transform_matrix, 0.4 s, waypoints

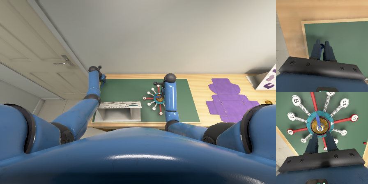R 472 -218 139, 1 0 -100, 100 -6 1, 28. L 659 358 69, 23 -4 -97, -22 -98 -1, 15. Base. Head 0 62. Camera 94 1 871, 47 0 -88, 0 -100 0
right matrix: 0.056 0.998 0.013 0.472 0.998 -0.056 -0.001 -0.218 0.000 0.013 -1.000 0.139; gripper: 0.028
left matrix: 0.947 -0.222 0.233 0.659 -0.219 -0.975 -0.038 0.358 0.235 -0.015 -0.972 0.069; gripper: 0.015
base: 0.000 0.000 0.000
head: 0.000 1.079

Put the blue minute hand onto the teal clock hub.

right matrix: 0.565 0.825 0.000 0.509 0.825 -0.565 -0.004 -0.301 -0.003 0.003 -1.000 0.159
left matrix: 0.671 -0.741 0.007 0.634 -0.739 -0.670 -0.078 0.239 0.063 0.047 -0.997 0.084; gripper: 0.000
